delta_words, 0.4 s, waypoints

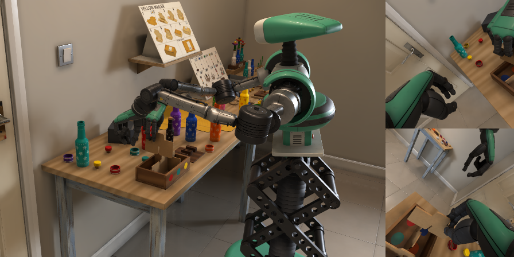R -124 650 1545, -11 99 -5, -40 -9 -91, 0, tips 14 41 124, 24 52 125, 6 53 125, -10 43 56, -22 42 51. L -186 580 1340, -1 100 0, 84 1 -55, 13, tips 15 -33 124, 24 -61 125, 6 -61 125, -10 -40 66, -21 -40 59. Base. Camera 822, 2 36 93, 100 -5 0

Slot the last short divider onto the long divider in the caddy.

R right 11 down 44 near 2 tipnear 1 cw 6 tipleft 2t506536480i495481490m498480487r500499500l500500500 L right 0t500501500m500500500r500500500l500500500 B500500500
